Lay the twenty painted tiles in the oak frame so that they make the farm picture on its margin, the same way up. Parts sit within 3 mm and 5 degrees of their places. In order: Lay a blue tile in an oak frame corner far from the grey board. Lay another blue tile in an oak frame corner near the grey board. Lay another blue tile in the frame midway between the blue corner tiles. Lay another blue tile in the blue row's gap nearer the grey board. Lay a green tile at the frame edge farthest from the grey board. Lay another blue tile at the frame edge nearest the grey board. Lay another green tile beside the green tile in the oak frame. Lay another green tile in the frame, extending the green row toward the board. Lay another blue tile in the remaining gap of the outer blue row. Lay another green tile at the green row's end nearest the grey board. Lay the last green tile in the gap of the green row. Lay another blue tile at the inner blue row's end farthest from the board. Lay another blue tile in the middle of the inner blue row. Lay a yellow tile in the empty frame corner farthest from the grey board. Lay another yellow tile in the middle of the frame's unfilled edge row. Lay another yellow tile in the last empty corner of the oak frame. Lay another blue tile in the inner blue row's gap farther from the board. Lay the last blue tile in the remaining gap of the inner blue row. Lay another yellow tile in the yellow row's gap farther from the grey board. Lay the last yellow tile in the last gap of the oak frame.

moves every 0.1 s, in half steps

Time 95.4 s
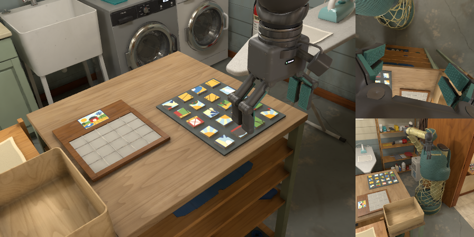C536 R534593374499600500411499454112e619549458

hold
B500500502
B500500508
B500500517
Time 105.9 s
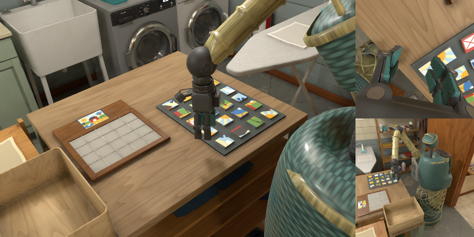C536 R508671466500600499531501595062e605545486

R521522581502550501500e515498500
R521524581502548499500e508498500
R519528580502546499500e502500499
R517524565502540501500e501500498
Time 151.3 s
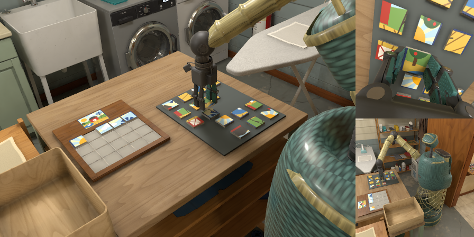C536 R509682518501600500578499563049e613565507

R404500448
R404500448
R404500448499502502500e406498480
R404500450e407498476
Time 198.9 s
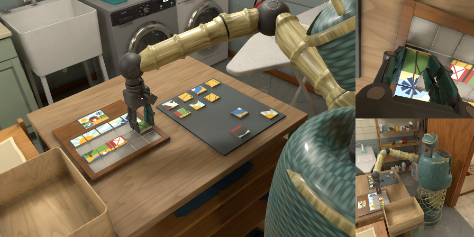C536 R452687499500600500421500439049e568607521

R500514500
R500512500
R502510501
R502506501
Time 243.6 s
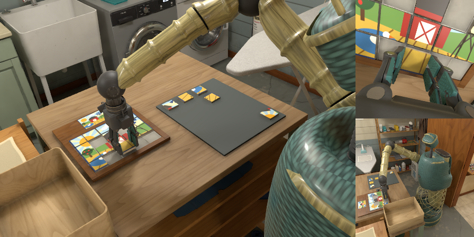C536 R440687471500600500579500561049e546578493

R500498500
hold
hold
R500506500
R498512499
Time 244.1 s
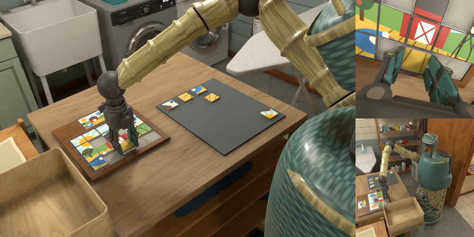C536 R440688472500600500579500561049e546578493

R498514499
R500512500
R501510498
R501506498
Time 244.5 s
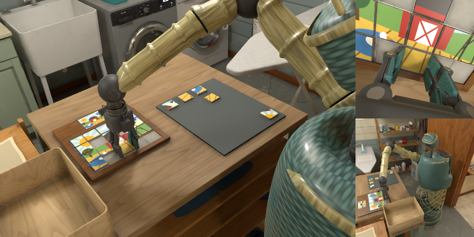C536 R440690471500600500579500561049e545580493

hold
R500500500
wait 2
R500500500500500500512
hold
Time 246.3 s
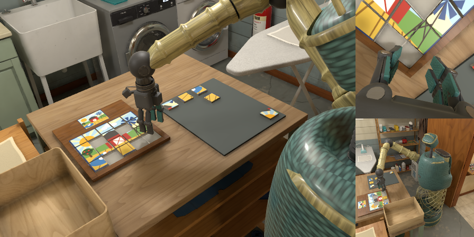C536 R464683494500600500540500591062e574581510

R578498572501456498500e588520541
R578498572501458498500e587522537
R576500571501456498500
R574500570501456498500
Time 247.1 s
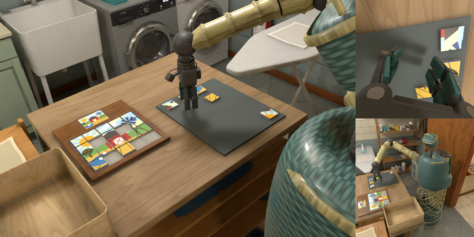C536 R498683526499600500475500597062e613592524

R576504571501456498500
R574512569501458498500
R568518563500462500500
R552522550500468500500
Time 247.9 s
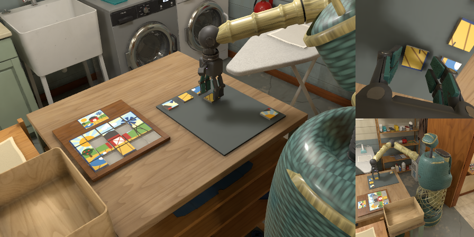C536 R520688546500600499436500577062e635603527

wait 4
R499498498
hold
hold
hold
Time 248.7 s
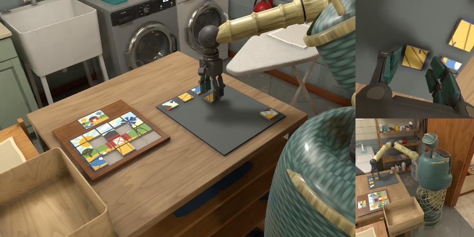C536 R520688546500600500437500577062e635602527

R498510499
R499518498
R499518498
R500512500
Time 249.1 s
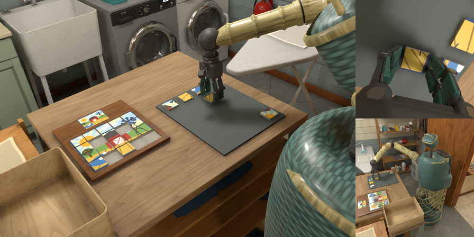C536 R519691545500600500437500577062e634603527

R500506500
R499502498500498500485
R499500498
hold
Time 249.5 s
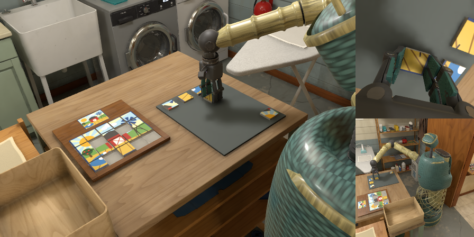C536 R519692545500600500436500577049e634604527

hold
R498496499500502500500
R495480495500506500496
R489462487502510501500
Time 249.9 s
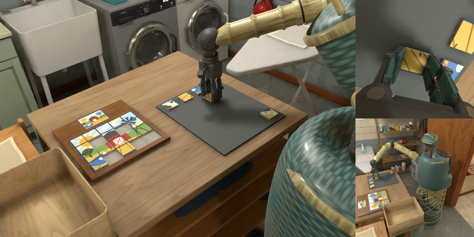C536 R519689545500600500438500579049e634603527

R476456475502522501500
R461460460500534500500
R443474445500546500500
R432484433500552500500
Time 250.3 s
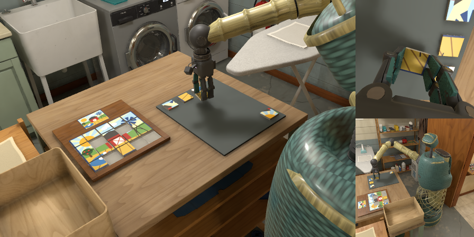C536 R509682535500600501463500593049e627596525

R429492428500554500500
R429496428500556500500
R429500428500554500500
R429500428499554502500
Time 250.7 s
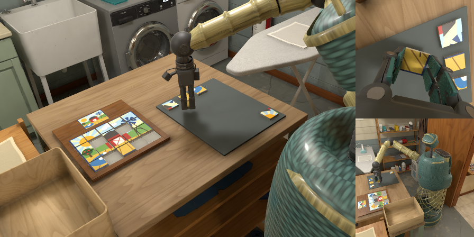C536 R493682519501600501504499600049e609588522

R429500428499556502500
R430500431499554502500
R428500430500554500500
R428500430500556500500
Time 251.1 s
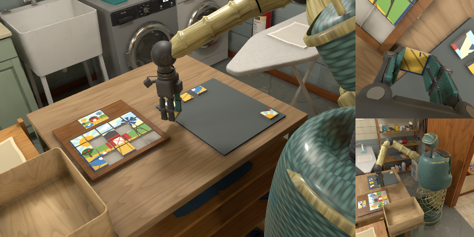C536 R477682504501600500545499589049e590581515

R429506428499556502500
R432514431499552502500
R443518445499546502500
R458518457500536500500
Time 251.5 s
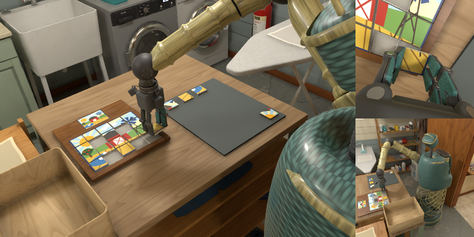C536 R463685490501600500575500567049e572576507

R476514475500522500500
R489508489501510502500
hold
R500498500500500500500
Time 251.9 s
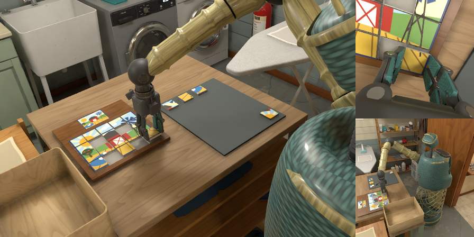C536 R461687488500600500579500561049e567575504

R500498500
hold
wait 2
R502500501
R501500502
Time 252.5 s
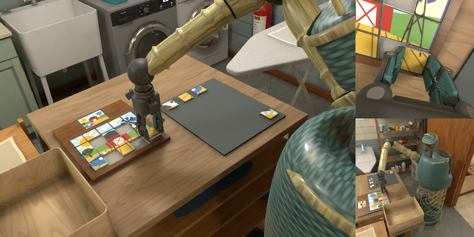C536 R461687488500600500579500561049e567575504

hold
hold
hold
R498506499
R496512501
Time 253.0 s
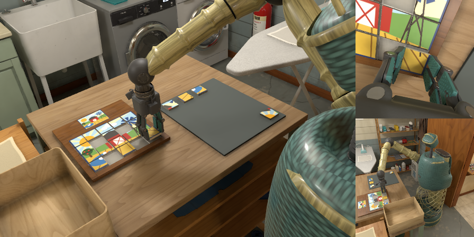C536 R461687488500600500579500561049e567576504

R498514501
R500512500
R502508499
R502506499
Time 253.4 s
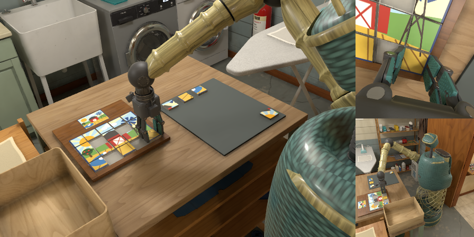C536 R461690488500600500579500561049e566577504

hold
hold
hold
R501500498500500500512
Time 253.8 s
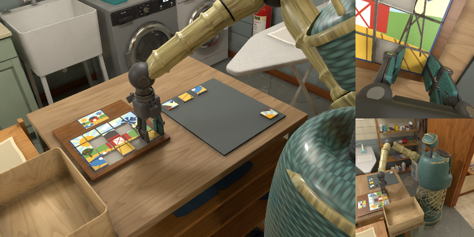C536 R461690488500600500579500561049e566577505

hold
R500500500
hold
R504492501
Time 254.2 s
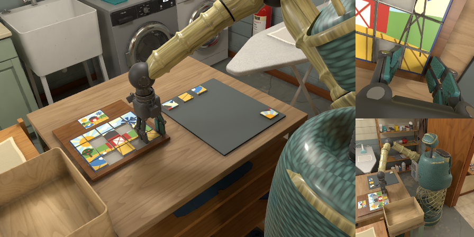C536 R461690488500600500579500561062e566577505

R510478501
R526468505
R547468509
R571476514
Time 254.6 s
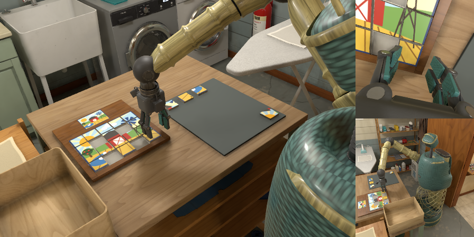C536 R467685489500600500579500561062e573574505

R590484519
R602490522
R606496521
R606500521
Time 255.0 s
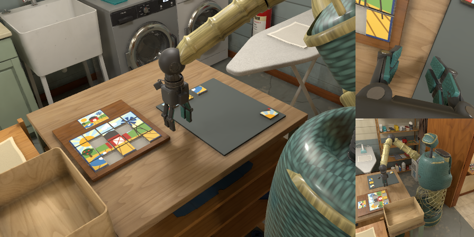C536 R488683494499600500579500561062e594570509

R606500521
R606500521
R606500521e609512510
R606498523
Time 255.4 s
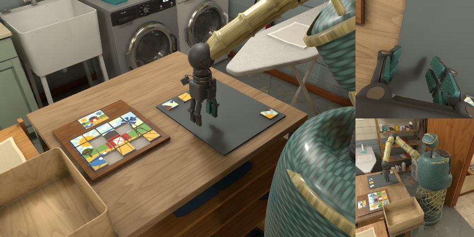C536 R511683498499600500579500561062e618571512

R606498523
R604500521
R604500521
R606500523
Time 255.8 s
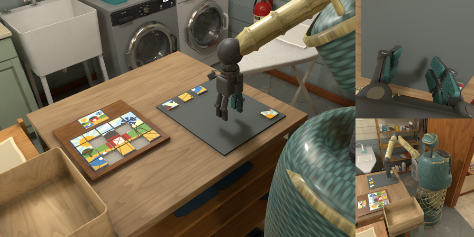C536 R535683503499600500579501561062e645576511

R606498523
R608504522
R608512522e624574481
R594518520
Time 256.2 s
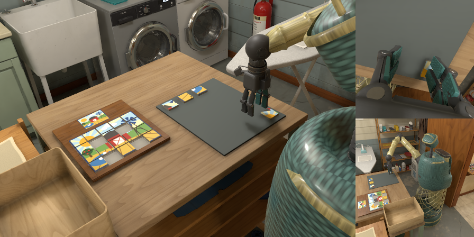C536 R558684508499600500579501561062e673590507

R574522517e585576486
R549518512e559574496
R526512505e532556503
R512508503e513530504
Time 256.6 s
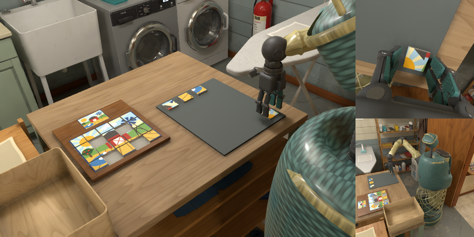C536 R570688511499600500579501561062e688606505

R504502501
hold
hold
hold
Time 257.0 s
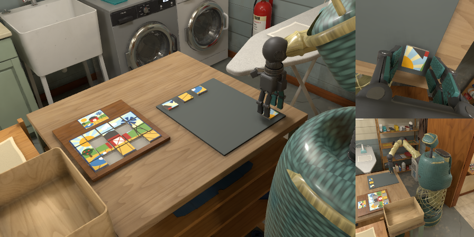C536 R571688511500600500579500561062e688607505

R498508499
R498516499
R500516500
R500512500
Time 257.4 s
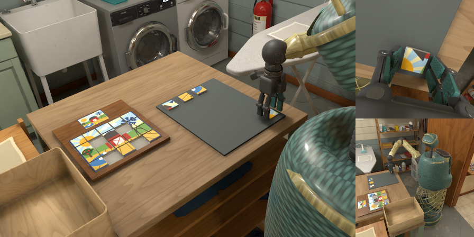C536 R571691511500600500579500561062e688607506

hold
hold
R498500499500500500485
hold
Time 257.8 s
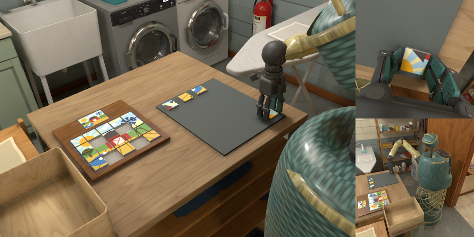C536 R570692511500600500579500561060e687607506

hold
hold
R499496498
R492480498500502500496
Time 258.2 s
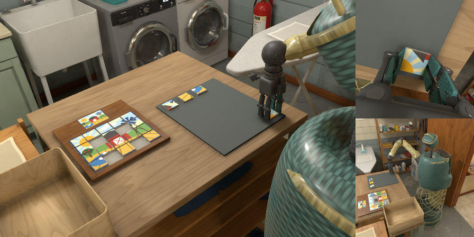C536 R570692511500600500579500561050e687607506

R483462495500506500500
R463458492500514500500
R443464490500520500500
R416474487500524500500
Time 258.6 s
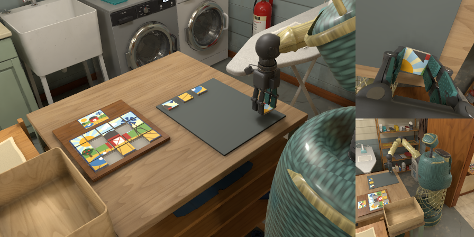C536 R563684510500600500585500553049e679596507

R399484482500528500500
R391494480500528500500
R391498480501530502500
R393500481501530504500e380456512
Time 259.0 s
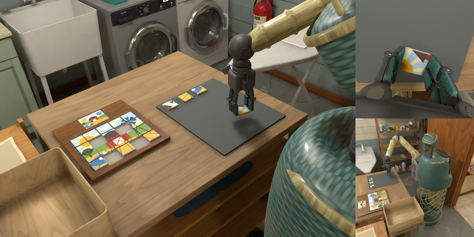C536 R540682506501600500594499533049e650578510

R393500482499530504500
R391500482499530502500
R391500482499530502500
R391500482501530502500
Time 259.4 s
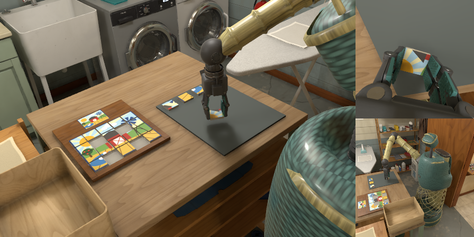C536 R516682502501600500599499511049e623570511

R395500483501530502500
R393500482499532502500
R391500482499532502500
R393498482501530502500
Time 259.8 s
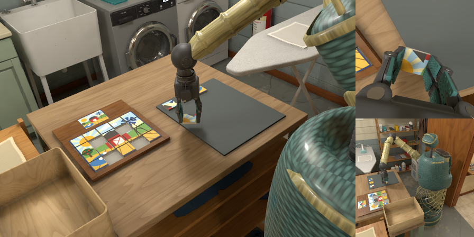C536 R493682498501600500599499488049e597567507

R393498482502530501500
R393500482500530500500
R393500482499530502500
R395500483501530502500
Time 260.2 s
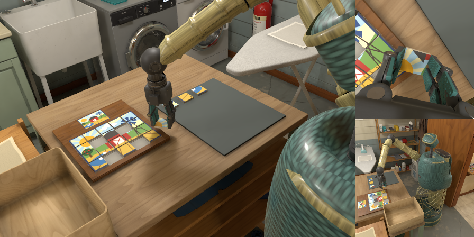C536 R469682494501600499594499465049e574567501

R395498483501530502500
R391500482501530502500
R390500484501530502500
R393500482502530501500
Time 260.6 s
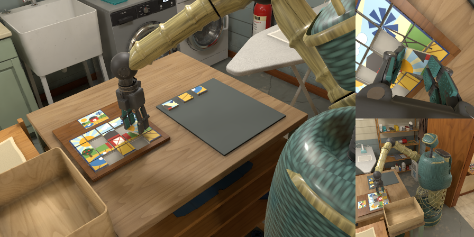C536 R445682490501600500584499445049e553571492

R395500483502530501500
R393506482501530502500
R396514485501530502500
R414520488499526502500
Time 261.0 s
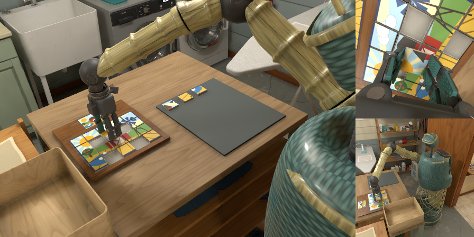C536 R422683486501600500569499428049e533580482

R436518490499520502500
R464512496501512502500
R484506500
R493502502
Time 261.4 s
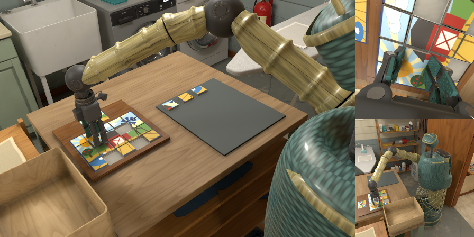C536 R412686484500600500561500421049e525586478

R499502502500502500500
hold
hold
R502502501
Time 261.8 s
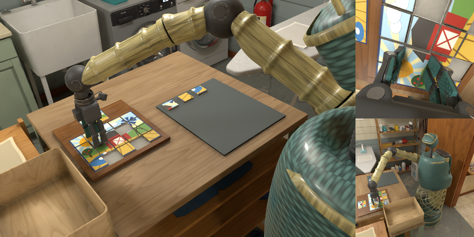C536 R412687484500600500561500420049e524587478

R501508502
R501510502
R500508500
R501506498
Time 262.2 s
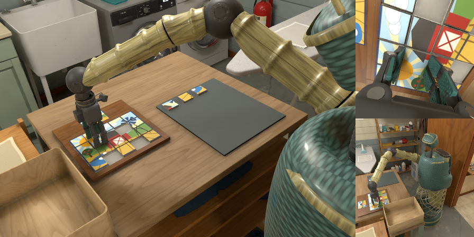C536 R412689485500600500561500421049e524587479

hold
R500502500
hold
hold
R500500500500500500512
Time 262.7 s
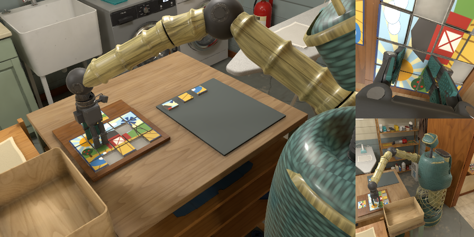C536 R412689485500600500561500421049e524588479

hold
hold
hold
hold
hold
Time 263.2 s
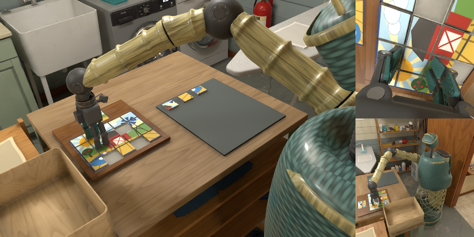C536 R412689485500600500561500421062e524588479

R505486504
R512474510
R527470522
R544476535
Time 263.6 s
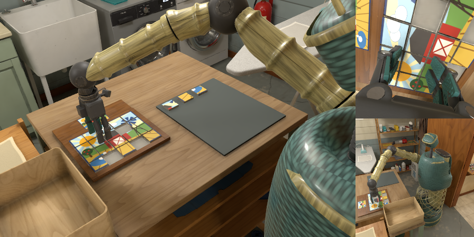C536 R417684488500600500561500421062e527585480

R561482550
R573490560
R578494563
R578498563
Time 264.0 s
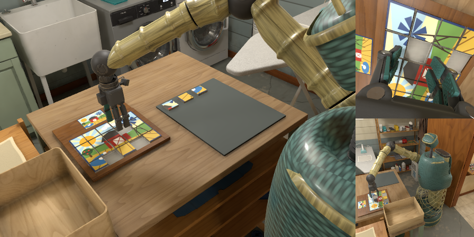C536 R433683501500600500561500421062e541579489

R578498563
R578498563
R578500563
R578500563
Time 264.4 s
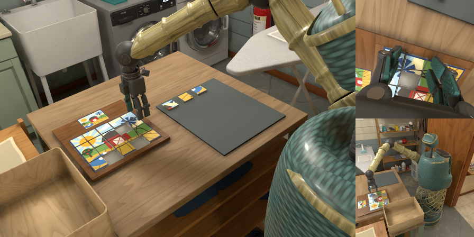C536 R450683515500600500561500421062e556575498

R578498563
R577500565
R578508563
R574516560
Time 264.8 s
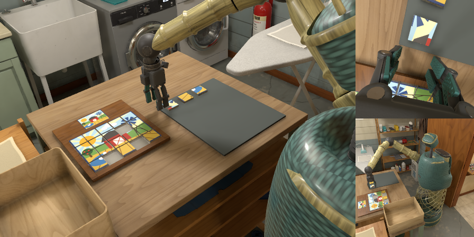C536 R467684529500600500561500421062e571574505

R563520551
R546520538
R527516522
R512508510
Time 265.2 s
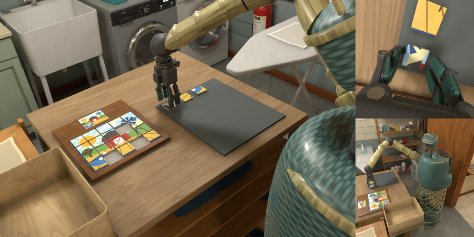C536 R476688537500600500561500421062e580576510

R503502503
hold
R500500500
hold
R500500500
R500508500
